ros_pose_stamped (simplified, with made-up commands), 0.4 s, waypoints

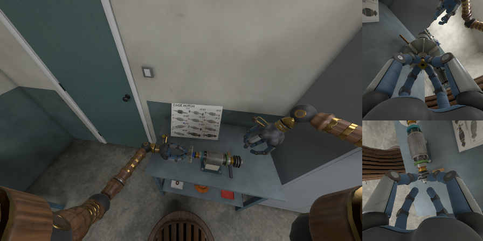R 493 -400 287, 1 42 -91, 34 -85 -40, 42, tips 0 -31 179, 30 0 179, 0 30 179, -31 0 179. L 540 -26 116, -18 -98 0, 7 -1 100, 20, tips 0 20 178, 20 0 177, -1 -20 177, -20 1 177. Base. Head 0 46. Camera 115 -2 895, 69 0 -72, 0 -100 0
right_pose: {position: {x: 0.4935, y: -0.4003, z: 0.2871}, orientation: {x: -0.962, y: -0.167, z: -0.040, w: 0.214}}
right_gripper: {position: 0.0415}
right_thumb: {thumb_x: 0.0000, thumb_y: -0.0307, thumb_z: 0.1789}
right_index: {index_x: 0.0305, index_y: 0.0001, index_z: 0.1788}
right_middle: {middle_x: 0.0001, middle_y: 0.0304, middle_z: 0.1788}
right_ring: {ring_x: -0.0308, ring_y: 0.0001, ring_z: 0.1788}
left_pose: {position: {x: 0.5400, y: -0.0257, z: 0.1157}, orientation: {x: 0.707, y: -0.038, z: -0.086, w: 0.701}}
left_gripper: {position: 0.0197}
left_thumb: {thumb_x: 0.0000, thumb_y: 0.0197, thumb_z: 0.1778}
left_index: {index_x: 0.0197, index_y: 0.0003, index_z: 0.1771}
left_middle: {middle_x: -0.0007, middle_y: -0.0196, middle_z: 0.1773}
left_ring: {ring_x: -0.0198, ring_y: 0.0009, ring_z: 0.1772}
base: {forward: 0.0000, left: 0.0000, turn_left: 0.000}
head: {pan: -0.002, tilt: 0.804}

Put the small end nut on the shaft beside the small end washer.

right_pose: {position: {x: 0.4934, y: -0.4008, z: 0.2871}, orientation: {x: -0.962, y: -0.167, z: -0.040, w: 0.214}}
right_gripper: {position: 0.0419}
right_thumb: {thumb_x: 0.0000, thumb_y: -0.0310, thumb_z: 0.1795}
right_index: {index_x: 0.0307, index_y: 0.0001, index_z: 0.1792}
right_middle: {middle_x: 0.0001, middle_y: 0.0306, middle_z: 0.1793}
right_ring: {ring_x: -0.0310, ring_y: 0.0001, ring_z: 0.1793}
left_pose: {position: {x: 0.5403, y: -0.0280, z: 0.1153}, orientation: {x: 0.643, y: -0.300, z: 0.182, w: 0.681}}
left_gripper: {position: 0.0051}
left_thumb: {thumb_x: 0.0000, thumb_y: 0.0007, thumb_z: 0.1658}
left_index: {index_x: -0.0052, index_y: 0.0014, index_z: 0.1621}
left_middle: {middle_x: 0.0017, middle_y: 0.0051, middle_z: 0.1614}
left_ring: {ring_x: 0.0030, ring_y: 0.0008, ring_z: 0.1642}
base: {forward: 0.0000, left: 0.0001, turn_left: 0.000}
head: {pan: -0.004, tilt: 0.807}
